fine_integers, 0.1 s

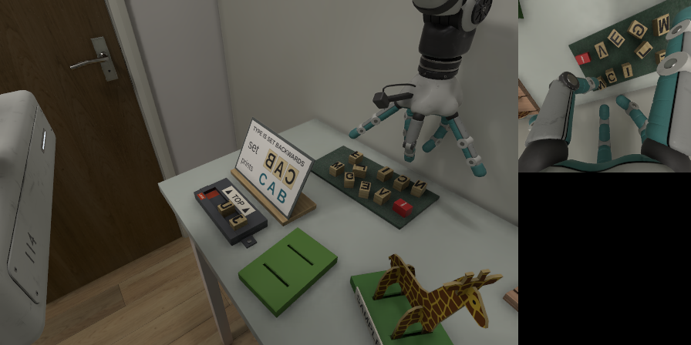R 749 65 123, -1 0 -100, 91 42 -1, 39, tips 0 -28 147, 112 -37 130, 17 22 146, -17 22 146, -112 -37 129. Base. Camera 267 -270 482, 31 73 -61, 89 -45 -7
74897,6504,12294,-16860,-26397,173,3949,0,-2766,14665,11246,-3665,12951,1657,2228,14632,-1664,2227,14611,-11248,-3667,12948,0,0,0

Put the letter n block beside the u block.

77000,5897,7956,-16558,-26687,64,3957,0,-2770,14662,11251,-3672,12977,1585,2147,14620,-1678,2230,14606,-11253,-3676,12975,5,0,0
